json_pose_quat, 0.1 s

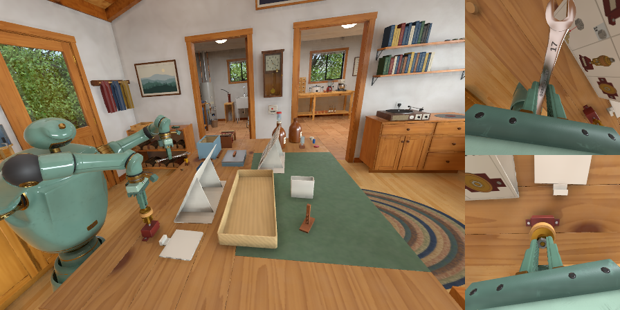R 507 -7 154, 0 0 -100, 25 -97 0, 16. L 443 366 229, 0 0 -100, 69 -73 0, 16. Base. Camera 1072 -623 630, -22 91 -36, 98 20 -8
{"right": {"position": [0.507, -0.007, 0.154], "rotation": [0.001, -0.992, -0.124, 0.000], "gripper": 0.016}, "left": {"position": [0.443, 0.366, 0.229], "rotation": [0.000, 0.930, 0.368, 0.002], "gripper": 0.016}, "base": [0.000, 0.000, 0.000]}

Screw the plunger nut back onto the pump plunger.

{"right": {"position": [0.506, -0.008, 0.154], "rotation": [0.001, -0.993, 0.120, 0.000], "gripper": 0.000}, "left": {"position": [0.443, 0.366, 0.230], "rotation": [0.000, 0.930, 0.368, 0.003], "gripper": 0.000}}
